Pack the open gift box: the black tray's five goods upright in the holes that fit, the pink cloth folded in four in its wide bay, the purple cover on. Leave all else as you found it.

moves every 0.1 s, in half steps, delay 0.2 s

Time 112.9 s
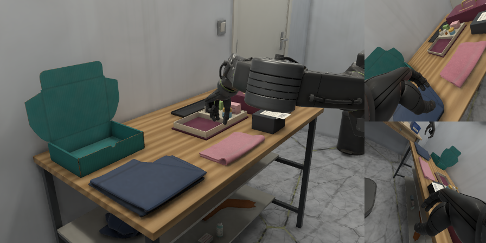C522 R667611575499600501401499489034t513516605i520563605m506562605r492534555l482532550e745550534 L528591485502600497553497415030t512482604i519440606m505440605r492466555l482467550e541538392

hold
B501501503
B503503511
B507507523
R498498498 B511511535
B514514547
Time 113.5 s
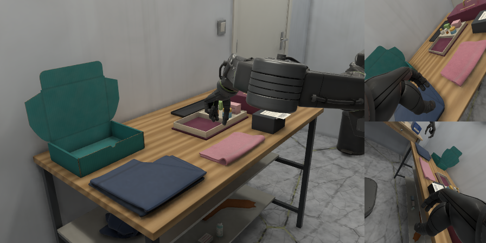C522 R664611576499600500401499487034t513516605i520563605m506562605r492534555l482532550e744550535 L527591483502600497555497417030t512482604i519440606m505440605r492466555l482467550e541538390

B516517557
B519519565
B521522571
B522523576
B522524579
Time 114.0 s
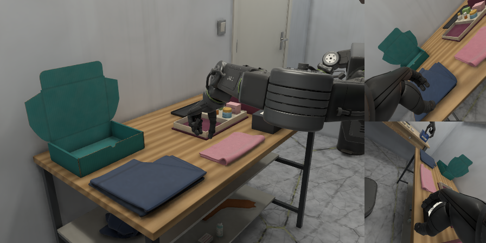C522 R629611573500600500405500467034t513516605i520563605m506562605r492534555l482532550e717550548 L512591455502600498570497429030t512482604i519440606m505440605r492466555l482467550e544538369

B522524579
B522524577
B521523574
B519521568
B517518560
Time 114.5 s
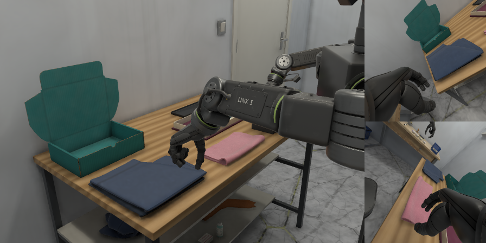C522 R580611557500600500419500442034t513516605i520563605m506562605r492534555l482532550e673550558 L501591410503600498588497452030t512482604i519440606m505440605r492466555l482467550e557538337

B515515551
B512512541
B509508529
B505504516
hold
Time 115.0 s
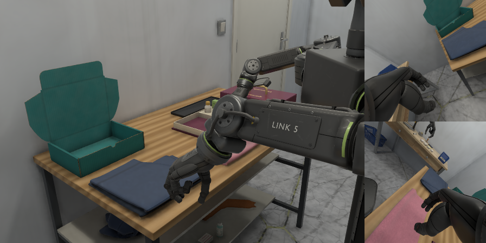C522 R551611538500600500431500427034t513516605i520563605m506562605r492534555l482532550e639550557 L502591379503600499595497470030t512482604i519440606m505440605r492466555l482467550e572538317

hold
hold
hold
hold
hold
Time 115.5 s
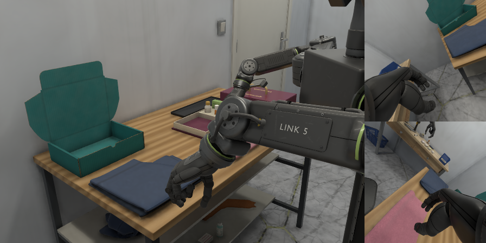C522 R549611537499600500433500426034t513516605i520563605m506562605r492534555l482532550e634550557 L502591377503600499596497471030t512482604i519440606m505440605r492466555l482467550e574538315

hold
hold
R502520502t500495500i500504500m500505500
R500540504t500490500i500510500m500510500
R499556506500498500500t500485500i500515500m500515500
R497560508t500486500i500513500m500513500
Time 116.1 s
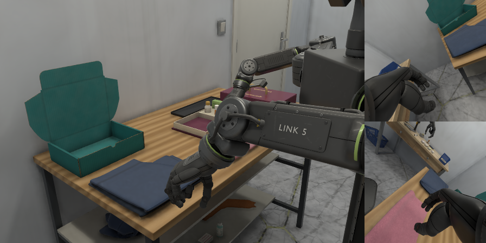C522 R548611537499600500432500426036t513515605i520564606m506564605r492534555l482532550e634550557 L502591377503600499596497471030t512482604i519440606m505440605r492466555l482467550e574538315

R499562508
R499560506
R499560506500498500500
R500558504
R500556504
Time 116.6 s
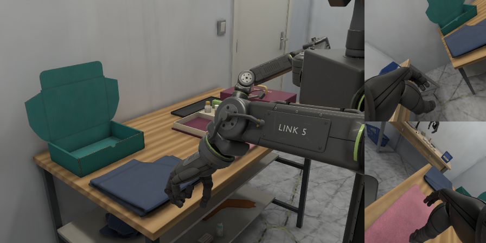C522 R548624538500600500433500426069t513498605i520580606m506580605r492534555l482532550e629552559 L502591377503600499596497471030t512482604i519440606m505440605r492466555l482467550e574538315

R500554502
R502550502
R502546500
R502532500
R502518500
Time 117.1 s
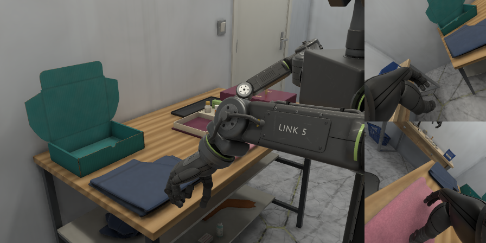C522 R547636539500600499434499425070t513498605i520580606m506580605r492534555l482532550e624555562 L502591377503600499596497471030t512482604i519440606m505440605r492466555l482467550e574538315

hold
Rt500501500
Ri500501500
Rm499501500
hold
Ri501501499
Rt500505500i500497500m500495501
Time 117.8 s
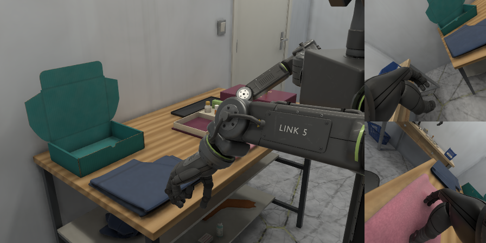C522 R547640539499600500434499425070t512498605i520581605m505581605r492534555l482532550e622556562 L502591377503600499596497471030t512482604i519440606m505440605r492466555l482467550e574538315

Ri500496500m500495500
Rt500505500i500494500m500495500
R502504500t500506500m500495500
Rt500506500i500494500m500495500
R502504500t500506500i500494500m500495500
Rt500506500i500494500m500495500
Rt500507500i500494500m500495500
Ri500494501m500495501
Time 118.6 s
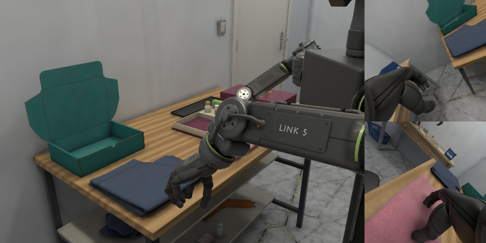C522 R547640539499600500434499425058t512503604i520574605m506574605r492534555l482532550e622556562 L502591377503600499596497471030t512482604i519440606m505440605r492466555l482467550e574538315

Rt501507501i500494501m500495501
Rm500495500
Rt501505500m500495500
Ri500496500m500495500
Rt500504500i500496500
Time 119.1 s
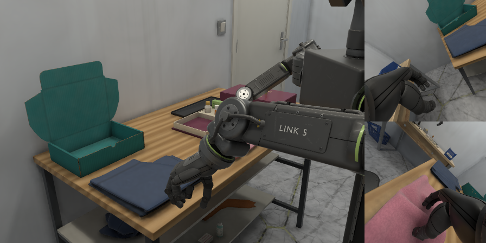C522 R547640539499600500434499425048t512508605i520569606m506569605r492534555l482532550e622556562 L502591377503600499596497471030t512482604i519440606m505440605r492466555l482467550e574538315

Rt500505500i500495499m500495500
Rm500495500
Rt500505500i500495500m500495500
Rt500505500i500495500m500495500
hold
Rt500505500i500495500m500495500
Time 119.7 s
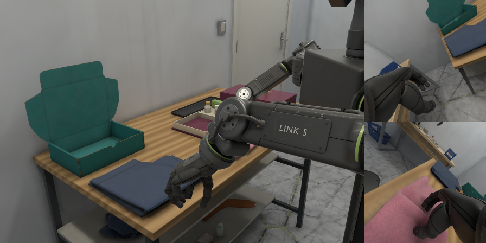C522 R547640539500600500434499425041t512510604i520565605m506563605r492534555l482532550e622556562 L502591377503600499596497471030t512482604i519440606m505440605r492466555l482467550e574538315

Rt500505500i500495500m500495500
Rt501505500i500495500
Rt501506500i500495500m500495500
Ri500495500m500495500
Rt500506500i500494500m499495500
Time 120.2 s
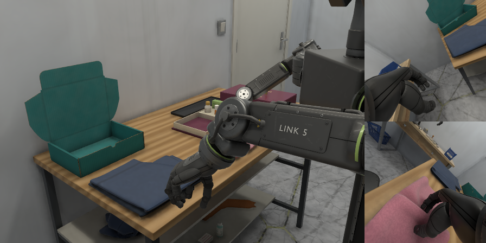C522 R547640539500600500434499425033t512512605i520559605m506558605r492534555l482532550e622556562 L502591377503600499596497471030t512482604i519440606m505440605r492466555l482467550e574538315

Rt500507500i500494500m499495500
Ri500494500m500495500
Rt500507499i500493499m500495500
Rt501508499i500493499m500495500
Ri500493500m500495500
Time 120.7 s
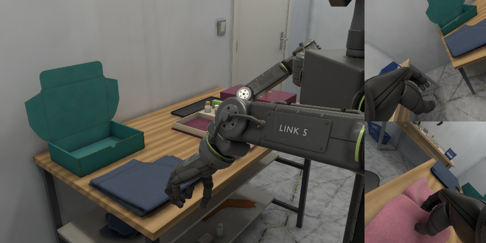C522 R547640539500600500434500425023t512517605i520553606m505551605r492534555l482532550e622556562 L502591377503600499596497471030t512482604i519440606m505440605r492466555l482467550e574538315

Ri500494500m500495500
Rt500501500i500494500m500494500
Ri500498499m500494500
Rm499493499
Rt501509499i499494498m499496498
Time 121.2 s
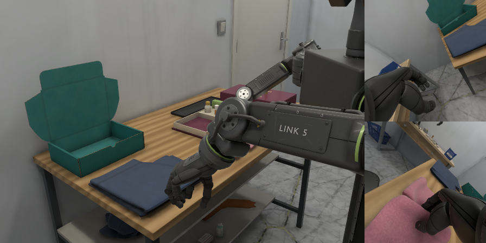C522 R547640539499600500434499425014t512519605i520546607m506546606r492534555l482532550e622556562 L502591377503600499596497471030t512482604i519440606m505440605r492466555l482467550e574538315

Rt501515497i498491497m499495496r500500498l500500498
Rt502520495i497490497m499493495
Ri498491497r500500497l501500498
Rl501500498
Rt502518495r500500498
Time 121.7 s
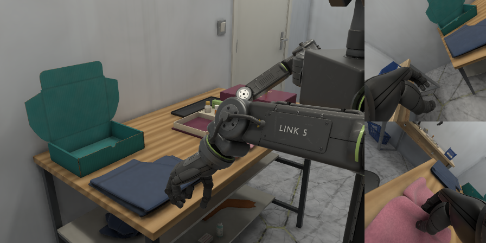C522 R547640539500600500434500425009t512521605i520543606m505543605r492534554l482533549e622556562 L502591377503600499596497471030t512482604i519440606m505440605r492466555l482467550e574538315

R502496500i497492497m499492497r500500498l500500498
R504476500r500500498l500500498e517500494
R504454500t502519495i497491496r500500498
R502430500m500492496r500500498l500501498
R502416498r500501498
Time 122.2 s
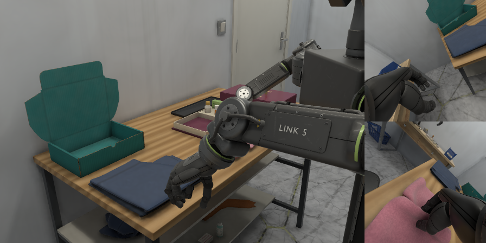C522 R547639539500600500434500425007t512522605i519541605m504542605r492534551l482533546e623555562 L502591377503600499596497471030t512482604i519440606m505440605r492466555l482467550e574538315

R502410498
R504408498r500501499l500501499
R502408500r500501499
R502408500
R502410498l500501499
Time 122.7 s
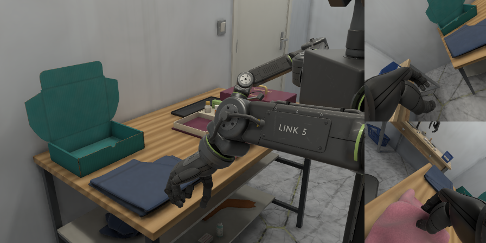C522 R547622539500600500434500425006t512523605i520541605m505542606r492535548l482534544e629552559 L502591377503600499596497471030t512482604i519440606m505440605r492466555l482467550e574538315

R504416498r499501499e519498490
R504428498
R504448500
R502470500
hold
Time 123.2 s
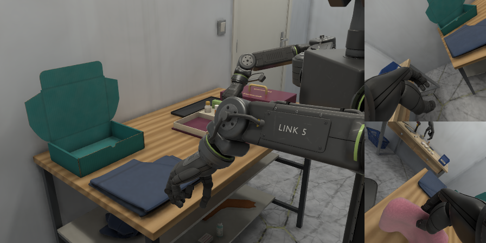C522 R547605539500600500434500425007t512523605i520541605m505542606r491536547l482535543e634550557 L502591377503600499596497471030t512482604i519440606m505440605r492466555l482467550e574538315

hold
hold
hold
hold
hold
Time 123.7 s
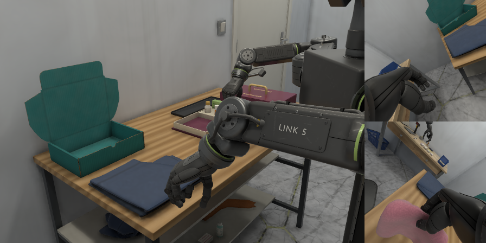C522 R547601539500600500434500425007t512523605i520541605m505542606r491536547l482535542e634550557 L502591377503600499596497471030t512482604i519440606m505440605r492466555l482467550e574538315

R500500498
hold
hold
hold
hold
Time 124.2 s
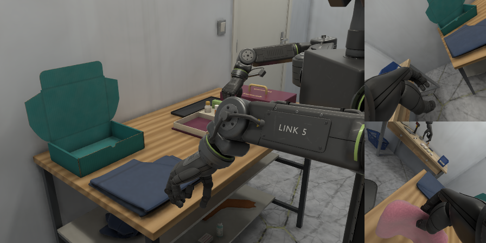C522 R547601539500600500434500425007t512523605i520541605m505542606r491536547l482535542e634550557 L502591377503600499596497471030t512482604i519440606m505440605r492466555l482467550e574538315

hold
hold
hold
hold
hold
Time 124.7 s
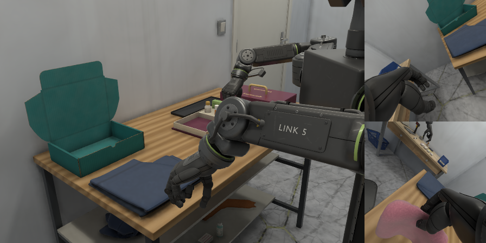C522 R547601539500600500434500425007t512523605i520541605m505542606r491536547l482535542e634550557 L502591377503600499596497471030t512482604i519440606m505440605r492466555l482467550e574538315

hold
hold
hold
hold
hold
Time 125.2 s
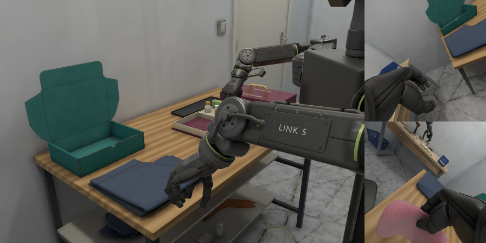C522 R547601539500600500434500425007t512523605i520541605m505542606r491536547l482535542e634550557 L502591377503600499596497471030t512482604i519440606m505440605r492466555l482467550e574538315

hold
hold
hold
hold
hold
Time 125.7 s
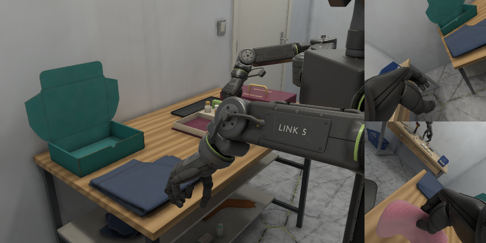C522 R547601539500600500434500425007t512523605i520541605m505542606r491536547l482535542e634550557 L502591377503600499596497471030t512482604i519440606m505440605r492466555l482467550e574538315

hold
hold
hold
hold
hold
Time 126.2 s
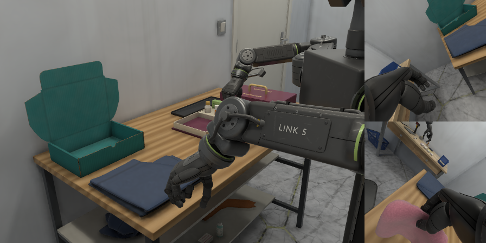C522 R547601539500600500434500425007t512523605i520541605m505542606r491536547l482535542e634550557 L502591377503600499596497471030t512482604i519440606m505440605r492466555l482467550e574538315

hold
hold
hold
hold
hold
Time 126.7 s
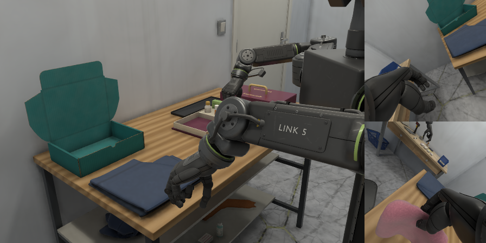C522 R547601539500600500434500425007t512523605i520541605m505542606r491536547l482535542e634550557 L502591377503600499596497471030t512482604i519440606m505440605r492466555l482467550e574538315

hold
R502476502500504500500
R501458506500508500500
R500452516500520500500
R501462524500532500500
R499476532500542500500
R498488536500546500500
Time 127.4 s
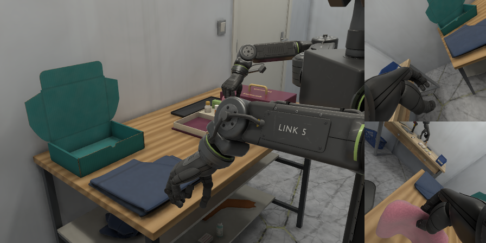C522 R547596540500600500431500428007t512523605i520541605m505542606r491536547l482535542e635549556 L502591377503600499596497471030t512482604i519440606m505440605r492466555l482467550e574538315

R498494538500548500500
R498498538500550500500
R498498538502550500500
R498498538502550502500
R498498538502550502500
